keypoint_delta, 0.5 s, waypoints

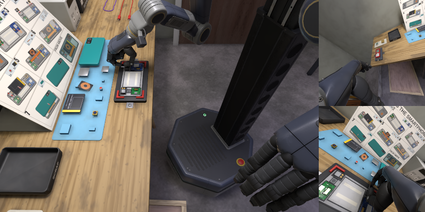R -137 534 573, 0 100 -1, -100 0 3, 2, tips 18 34 106, 18 57 108, 7 44 65, -10 41 58, -21 41 53. L 168 303 118, 0 100 0, 89 0 45, 96, tips 15 12 123, 21 -106 124, 4 -106 125, -13 -107 122, -28 -104 102. Base. Camera 1420, -1 81 59, 100 1 0

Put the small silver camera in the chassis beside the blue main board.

R512511507495501500504501500t500503498i500496498m500500500r500500500l501499501 L499501499500499500500499500 B500500500
